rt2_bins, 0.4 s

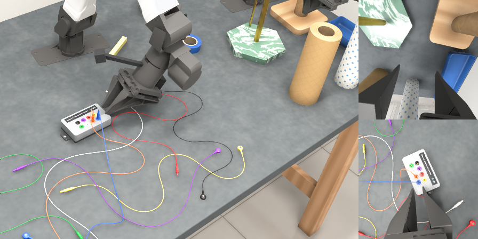R 345 -346 857, -6 -50 -86, -100 7 2, 18. L 306 293 935, 4 -2 -100, -6 100 -3, 75. Camera 1188 -828 1793, -55 45 -70, 53 84 12

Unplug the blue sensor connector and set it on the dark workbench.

0 126 117 115 127 129 127 192 128 128 128 128 128 128 0
